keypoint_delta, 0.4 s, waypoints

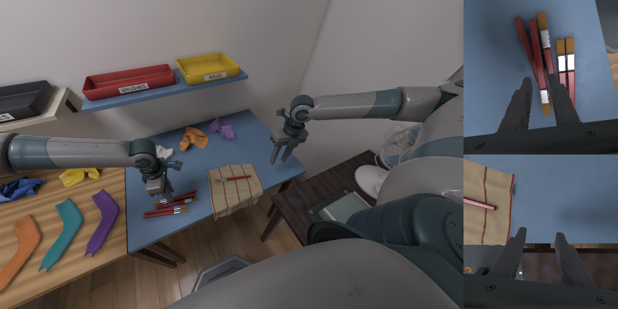R 207 542 433, -7 100 -2, 96 8 26, 46. L -257 596 292, 0 100 0, 21 0 -98, 27. Base. Head -23 49. Camera 654, 0 76 65, 100 0 0

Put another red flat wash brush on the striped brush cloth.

R500500500 L500530500499500504500500495
